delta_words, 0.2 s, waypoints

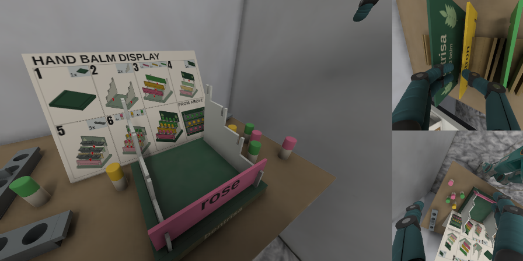R 267 -52 249, -1 100 1, -46 0 -89, 126, tips 0 -75 146, 12 74 147, -12 74 147. L -572 168 -83, -24 87 42, 43 49 -76, 14, tips 0 16 145, 12 -15 146, -12 -15 147. Base. Head -30 33. Camera 292, 0 55 84, 100 0 0

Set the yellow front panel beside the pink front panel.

L left 1 down 16 away 4t500500500i500500500m500500500 B500500500
